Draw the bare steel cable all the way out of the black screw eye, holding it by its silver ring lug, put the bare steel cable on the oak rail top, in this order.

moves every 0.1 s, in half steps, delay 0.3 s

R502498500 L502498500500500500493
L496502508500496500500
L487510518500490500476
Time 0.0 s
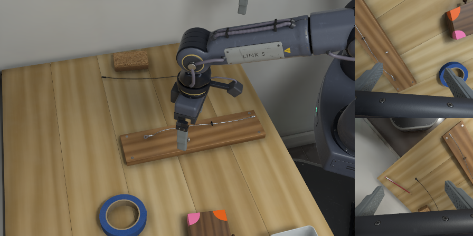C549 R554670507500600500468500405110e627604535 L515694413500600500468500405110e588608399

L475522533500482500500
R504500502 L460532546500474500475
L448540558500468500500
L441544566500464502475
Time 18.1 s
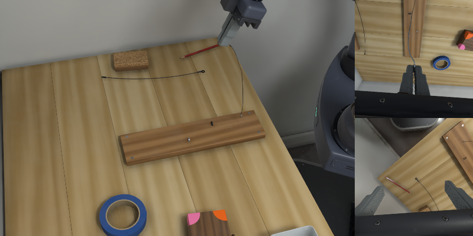C549 R554670508500600500468500405110e627604535 L532657446467594492524500403003e611600400

hold
hold
hold
hold
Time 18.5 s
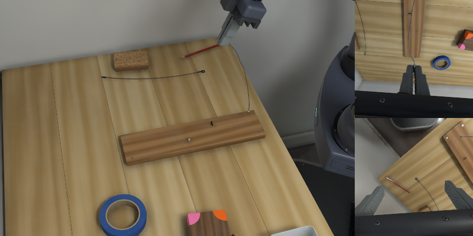C549 R554670508500600500468500405110e627604535 L532657446467594492524500403003e611600400

hold
hold
hold
hold
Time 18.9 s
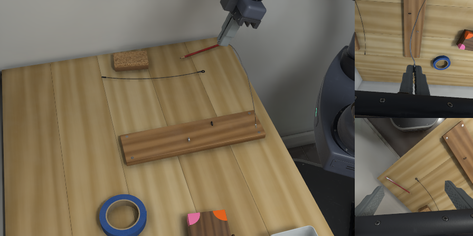C549 R554670508500600500468500405110e627604535 L532657446467594492524500403003e611600400

hold
hold
hold
hold
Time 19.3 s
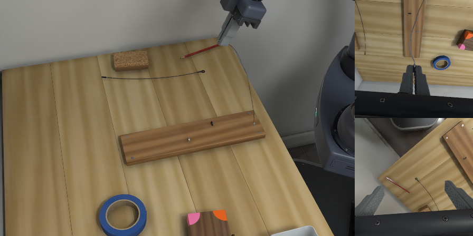C549 R554670508500600500468500405110e627604535 L532657446467594492524500403003e611600400

hold
hold
hold
hold
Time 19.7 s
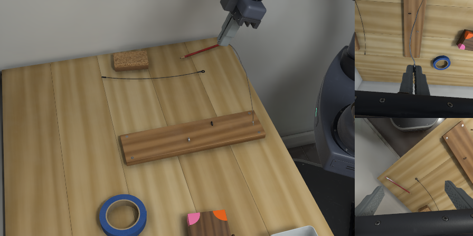C549 R554670508500600500468500405110e627604535 L532657446467594492524500403003e611600400

hold
hold
hold
hold
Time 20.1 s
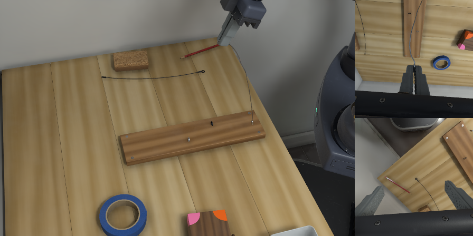C549 R554670508500600500468500405110e627604535 L532657446467594492524500403003e611600400

hold
hold
hold
hold
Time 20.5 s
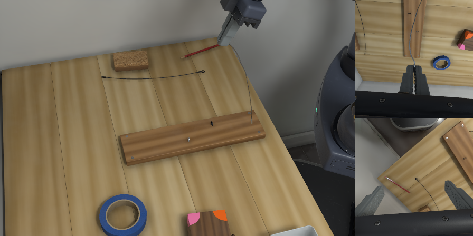C549 R554670508500600500468500405110e627604535 L532657446467594492524500403003e611600400

hold
hold
hold
hold
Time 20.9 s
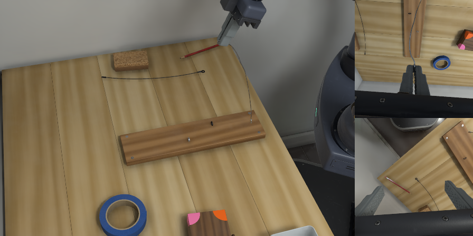C549 R554670508500600500468500405110e627604535 L532657446467594492524500403003e611600400

hold
hold
hold
hold
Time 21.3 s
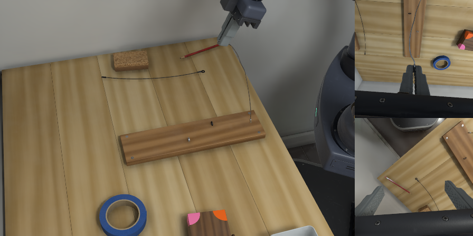C549 R554670508500600500468500405110e627604535 L532657446467594492524500403003e611600400

hold
hold
hold
hold
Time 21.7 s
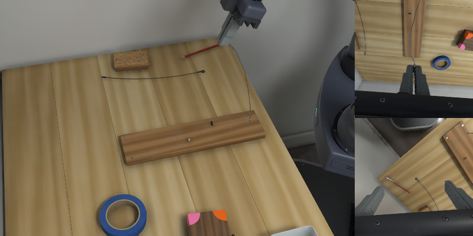C549 R554670508500600500468500405110e627604535 L532657446467594492524500403003e611600400

hold
hold
hold
hold
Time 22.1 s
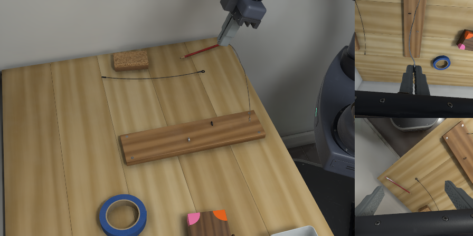C549 R554670508500600500468500405110e627604535 L532657446467594492524500403003e611600400

hold
hold
L500512504
L496524506
L492532506
